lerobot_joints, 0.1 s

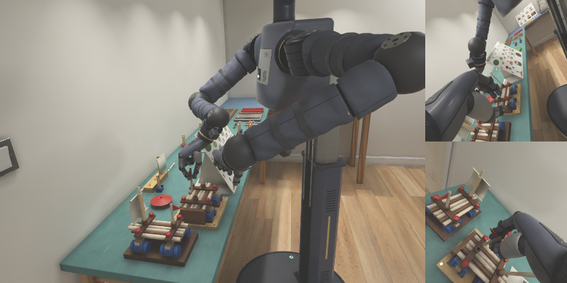R joints 53 7 -93 107 16 -102 102, 405 72 183, 1 3 -100, 99 -12 1, 0, tips 15 40 124, 24 57 125, 6 53 125, -10 40 64, -22 40 58. L joints 74 94 -107 116 148 -55 -107, 297 283 267, 0 -39 -92, 1 92 -39, 20, tips 15 -29 125, 23 -64 125, 7 -65 125, -10 -40 66, -21 -39 60. Torso joints 829. Base. Camera 429 975 620, -11 -94 -33, -99 14 -7
{"right_j1.pos": 53.0, "right_j2.pos": 6.9, "right_j3.pos": -92.9, "right_j4.pos": 106.6, "right_j5.pos": 15.8, "right_j6.pos": -101.6, "right_j7.pos": 101.9, "right_grip.pos": 0, "right_thumb_x.pos": 14.9, "right_thumb_y.pos": 39.6, "right_thumb_z.pos": 124.5, "right_index_x.pos": 23.7, "right_index_y.pos": 57.0, "right_index_z.pos": 125.2, "right_middle_x.pos": 6.0, "right_middle_y.pos": 52.8, "right_middle_z.pos": 124.7, "right_ring_x.pos": -9.7, "right_ring_y.pos": 40.2, "right_ring_z.pos": 63.6, "right_little_x.pos": -21.6, "right_little_y.pos": 39.5, "right_little_z.pos": 57.6, "left_j1.pos": 73.9, "left_j2.pos": 93.8, "left_j3.pos": -106.9, "left_j4.pos": 116.3, "left_j5.pos": 147.5, "left_j6.pos": -55.0, "left_j7.pos": -107.2, "left_grip.pos": 21, "left_thumb_x.pos": 15.0, "left_thumb_y.pos": -28.9, "left_thumb_z.pos": 124.8, "left_index_x.pos": 23.4, "left_index_y.pos": -63.8, "left_index_z.pos": 125.0, "left_middle_x.pos": 6.7, "left_middle_y.pos": -64.8, "left_middle_z.pos": 125.4, "left_ring_x.pos": -9.7, "left_ring_y.pos": -40.1, "left_ring_z.pos": 65.9, "left_little_x.pos": -21.3, "left_little_y.pos": -38.7, "left_little_z.pos": 59.5, "t1.pos": 828.7, "forward.pos": 0.0, "left.pos": 0.0, "turn_left.pos": 0.0}

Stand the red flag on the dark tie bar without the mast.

{"right_j1.pos": 52.2, "right_j2.pos": 6.3, "right_j3.pos": -93.4, "right_j4.pos": 106.3, "right_j5.pos": 15.2, "right_j6.pos": -101.6, "right_j7.pos": 102.4, "right_grip.pos": 0, "right_thumb_x.pos": 14.8, "right_thumb_y.pos": 40.8, "right_thumb_z.pos": 123.6, "right_index_x.pos": 23.1, "right_index_y.pos": 55.4, "right_index_z.pos": 125.3, "right_middle_x.pos": 6.0, "right_middle_y.pos": 52.6, "right_middle_z.pos": 124.6, "right_ring_x.pos": -9.7, "right_ring_y.pos": 40.2, "right_ring_z.pos": 63.4, "right_little_x.pos": -21.4, "right_little_y.pos": 39.5, "right_little_z.pos": 57.6, "left_j1.pos": 73.9, "left_j2.pos": 93.8, "left_j3.pos": -106.9, "left_j4.pos": 116.3, "left_j5.pos": 147.5, "left_j6.pos": -54.9, "left_j7.pos": -107.2, "left_grip.pos": 21, "left_thumb_x.pos": 15.2, "left_thumb_y.pos": -29.2, "left_thumb_z.pos": 124.8, "left_index_x.pos": 23.5, "left_index_y.pos": -63.9, "left_index_z.pos": 124.9, "left_middle_x.pos": 6.7, "left_middle_y.pos": -64.7, "left_middle_z.pos": 125.5, "left_ring_x.pos": -9.8, "left_ring_y.pos": -40.4, "left_ring_z.pos": 66.1, "left_little_x.pos": -20.8, "left_little_y.pos": -38.8, "left_little_z.pos": 58.8, "t1.pos": 828.7, "forward.pos": 0.0, "left.pos": 0.0, "turn_left.pos": 0.0}
